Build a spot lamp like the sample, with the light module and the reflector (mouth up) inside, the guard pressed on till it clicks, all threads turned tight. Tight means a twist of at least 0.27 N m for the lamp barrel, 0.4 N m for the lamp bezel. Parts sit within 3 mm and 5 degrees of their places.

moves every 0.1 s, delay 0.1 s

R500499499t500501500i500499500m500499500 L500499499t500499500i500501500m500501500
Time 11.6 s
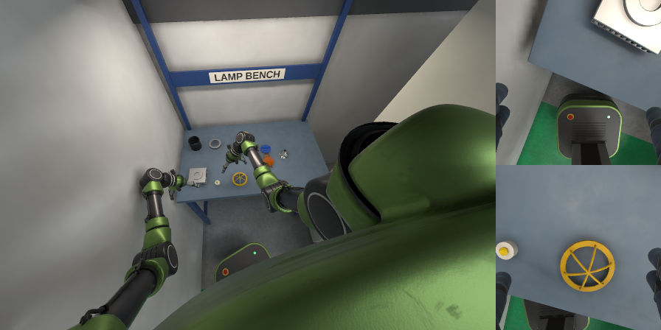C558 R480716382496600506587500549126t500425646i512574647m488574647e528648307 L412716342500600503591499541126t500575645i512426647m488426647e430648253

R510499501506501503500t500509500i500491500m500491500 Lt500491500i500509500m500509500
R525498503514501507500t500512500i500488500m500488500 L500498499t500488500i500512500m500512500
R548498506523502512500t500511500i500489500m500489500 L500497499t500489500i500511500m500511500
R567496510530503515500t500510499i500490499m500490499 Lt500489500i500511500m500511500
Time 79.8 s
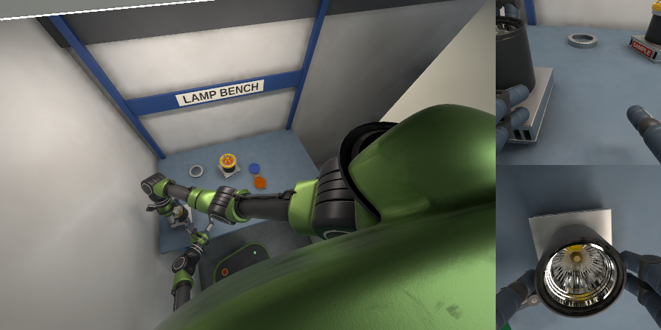C558 R408712313500600509495491599074t500455645i512546647m488547646e486635294 L435725307475532591597503525094t500556646i512445647m488445647e457652190

R501500500500562501500
R501500500500562501500 Lm500504501
R501500500499562501500
R501500500500562501500
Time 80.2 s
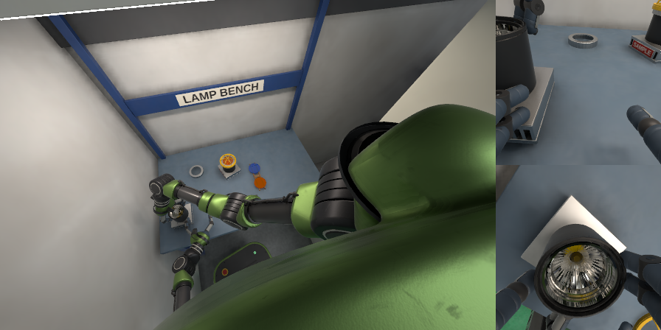C558 R408712313507600507563491577074t500455645i512545647m488546647e495642291 L435725307475532591597503526094t500556646i512445647m488445647e457652189

R501500500500562501500
R501500499500562501500
R501499499500559501500
R500499499500541501500 Lm500504500
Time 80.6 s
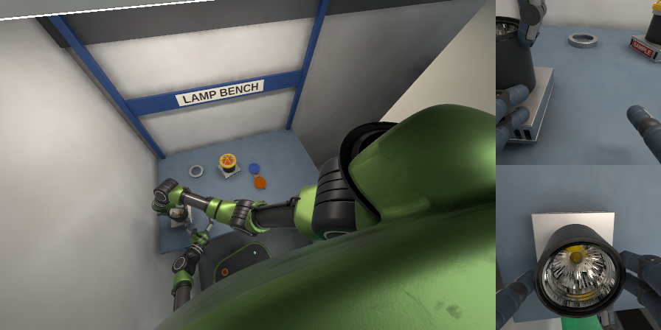C558 R408712313509600500599491514074t500455645i512545647m488546647e501646286 L435725307475532591597503526094t500556646i512445647m488445647e457652189

R500499498500522501500
hold
hold
hold
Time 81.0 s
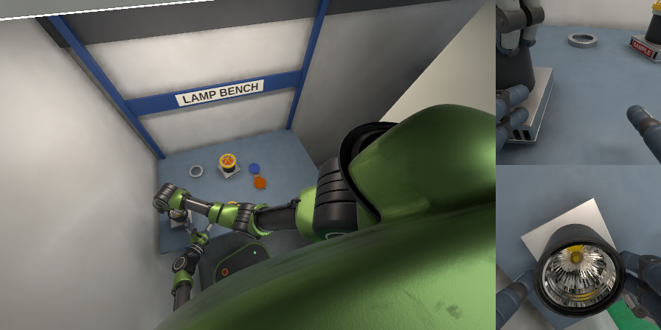C558 R408712313509600497599491487074t500455645i512545646m488546647e502647285 L435725307475532591597503526094t500556646i512445647m488444646e456652189

R500500499500500500500
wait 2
Lm500505502
Rt500518498i500486499m500485499
R500499498t500508500i500494500m500494500
R500499497501499501500t500499500i500501500m500501500
Rt500498500i500502500m500502500
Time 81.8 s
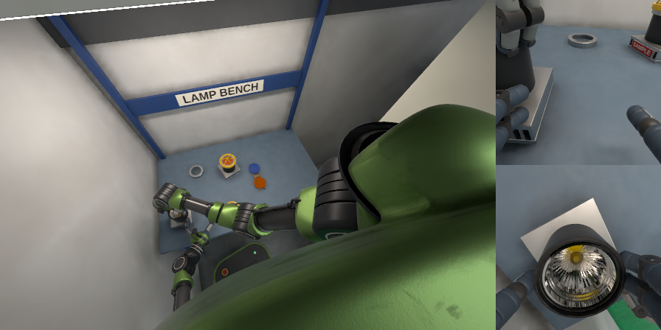C558 R408712314509600497599491487075t500454645i512546647m488547647e502647285 L435725307475532591597503526094t500556646i512445647m488445647e456652189

R500499497500497500500t500497500i500503500m500503500 Lm500505501
R500499498500482500500t500497500i500504500m500504500
R500500499501462499500t500493500i500506500m500505500
R499500500501447500500t500495500i500504500m500503500
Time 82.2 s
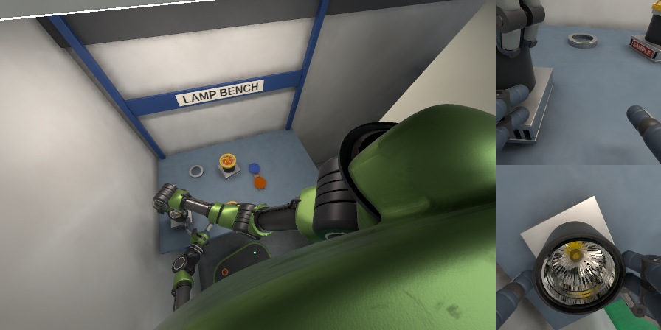C558 R408712313509600499600491498082t500451645i512549647m488550647e501647286 L435725307475532591597503525094t500556646i512445647m488445647e456652190

R499500501500440500500
R500500500500439500500
R500499500500438501500 Lm500505500
R500499499500439501500
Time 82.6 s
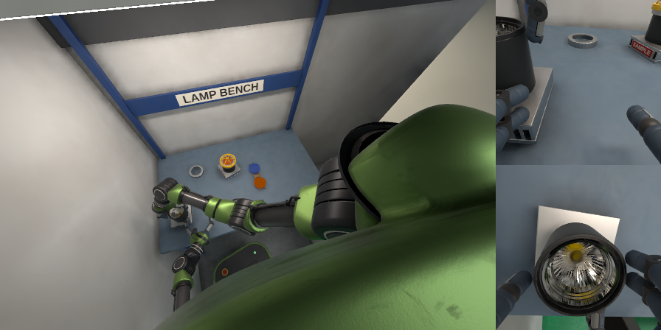C558 R408712313508600506577490563089t500446645i512552647m488552647e496643290 L435725307475532591597503525094t500556646i512445647m488445647e456652190

R500499499500439500500
R500499499500439500500
R501499499500439499500
R502500499499439499500 Lm500505501
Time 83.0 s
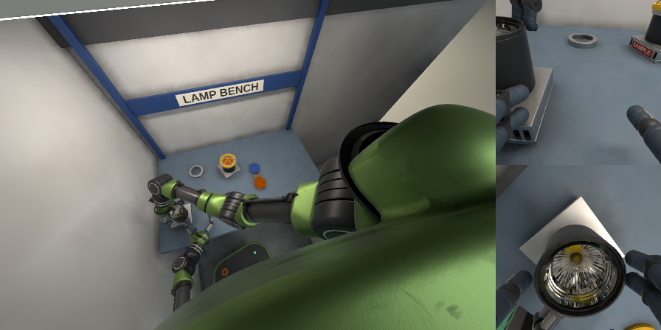C558 R408712313501600510514490598089t500446645i512552647m488552647e487636294 L435725307475532591597503525094t500556646i512445647m488445646e457652190

R502500499500439499500
R502499499500439499500
R502499499500439499500
R502499499500439499500
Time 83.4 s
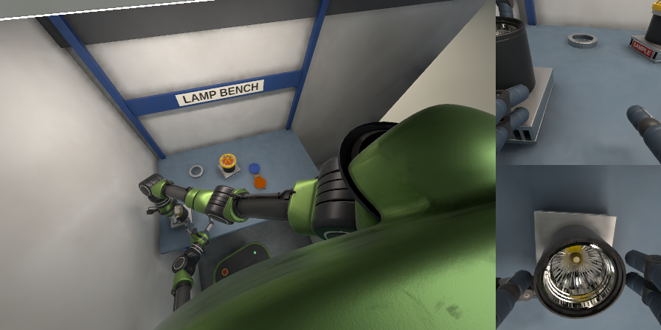C558 R408712312495599508444490583089t500446645i512552647m488552647e478628294 L435725307475532591597503525094t500556646i512445647m488445646e457652190

R503499499500440499500 Lm500505502
R503499499500455499500
R502499499500475499500
hold
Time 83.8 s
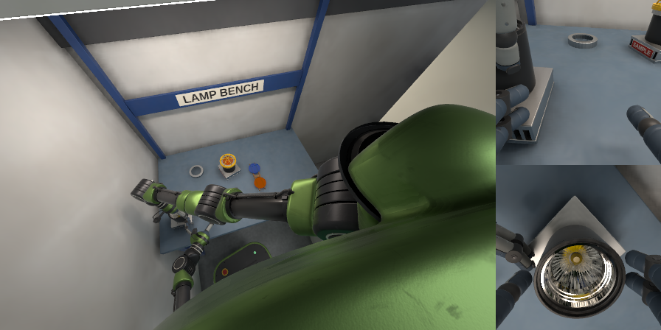C558 R409712312492600504406491533089t500446645i512552647m488552647e475625292 L435725307475532591597503525094t500556646i512445647m488445647e457652190

Lm500505501
hold
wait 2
R501500502t500506500i500495500m500495500
R501500503 Lm500505500
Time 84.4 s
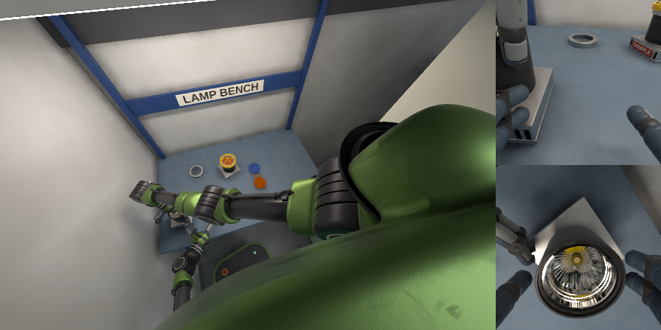C558 R409711312492600503405491530089t500446645i512552647m488552647e474625292 L435725307475532591597503526094t500556646i512445647m488445647e457652190

R501500503i500495500m500495500
Rt500505500i500495500m500495500
R501500501500501500500t500505500i500495500m500495500
R501500500500505500500t500501500i500495500m500501500
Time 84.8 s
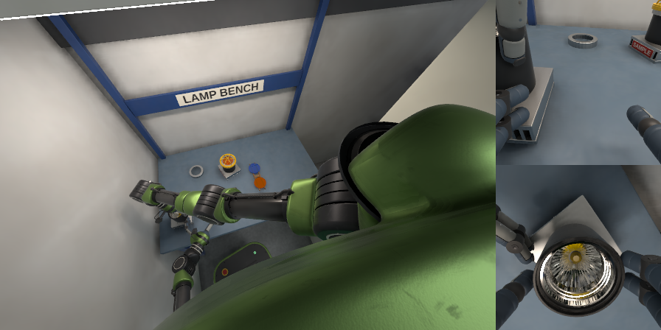C558 R409712313492600503405491530078t500452645i512547647m488548647e474625293 L435725307475532591597503525094t500556646i512445647m488445646e457652190

R501500500500522500500t500505500i500497500m500497500 Lm500504501
R501500500500541501500t500513499i500491500m500490500
R500500499499555501500t500521498i500485499m500483499
R500500499499560500500t500522498i500484499m500483499
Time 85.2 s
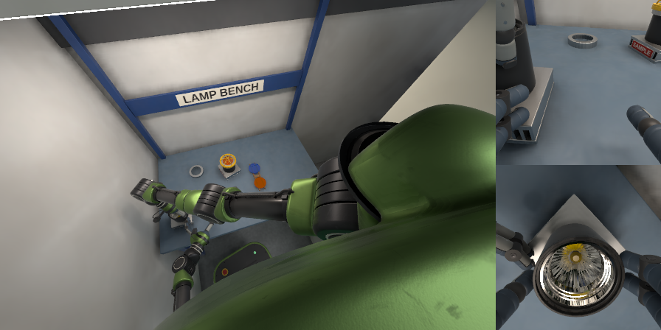C558 R409712313493600506418491556075t500454645i512546647m488547647e476626294 L435725307475532591597503525094t500556646i512445647m488445646e457652190

R500500500499561500500t500522497i500482498m500482498
R500500500499561500500
R500500500500562500500
R500500500499562500500
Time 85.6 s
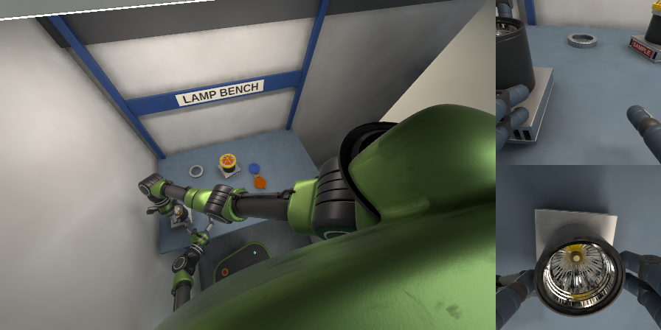C558 R408712313499600509477491597074t500455645i512546646m488546646e484633295 L435725307475532591597503525094t500556646i512445647m488445646e457652190

R500500500500562501500
R500500500500561501500 Lm500505502
R500500500500561501500
R500500500500561501500
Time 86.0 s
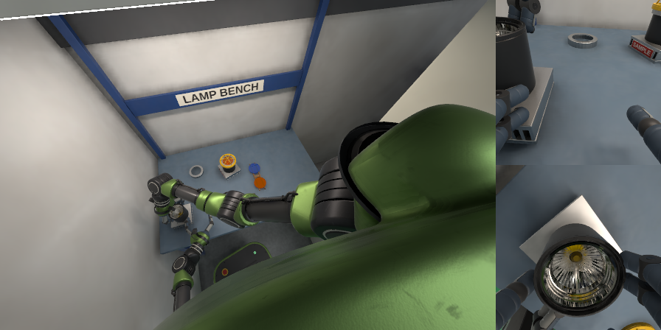C558 R408712313505600507548491587074t500455645i512546646m488546646e493641292 L435725307475532591597503525094t500556646i512445647m488445647e457652189

R500500500500562500500
R500500500500562500500
R500500500500562501500
R500500500500558501500
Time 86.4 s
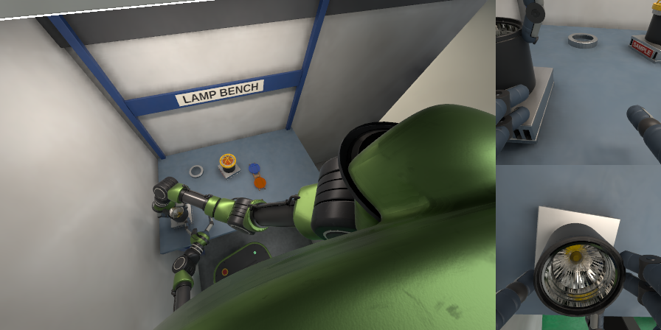C558 R408712313509600501594491532074t500455645i512546646m488546646e500646287 L435725307475532591597503526094t500556646i512445647m488445647e457652189

R500499499501541501500 Lm500504501
Lm500505500
hold
hold
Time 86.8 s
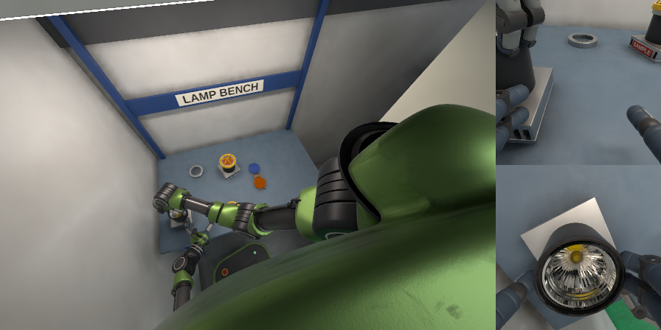C558 R408712313508600497599491487074t500455645i512546646m488546646e502647285 L435725307475532591597503526094t500556646i512445647m488445647e456652189

hold
R500500499500500500500
hold
hold
